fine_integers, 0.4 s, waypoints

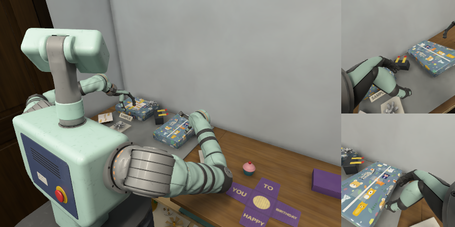R 606 -7 106, 1 56 -83, 100 -1 0, 56, tips 13 6 104, 18 74 105, 4 75 105. L 506 308 192, 1 -34 -94, -100 0 -1, 57, tips 13 -5 104, 18 -74 105, 4 -75 105. Base. Camera -202 -516 750, 68 53 -50, 59 -81 -5
60584,-707,10643,-18917,-18736,-5812,5641,1295,563,10432,1759,7388,10528,356,7541,10517,50554,30761,19153,20390,-20339,3699,5667,1299,-539,10436,1763,-7407,10530,356,-7525,10519,0,0,0

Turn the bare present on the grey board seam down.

60534,-713,9094,-18917,-18730,-5819,4160,1295,1385,10432,1756,6585,10526,359,6747,10519,57393,24134,13392,19371,-19340,5121,4183,1298,-1369,10436,1760,-6609,10528,359,-6731,10521,13,-6,-5
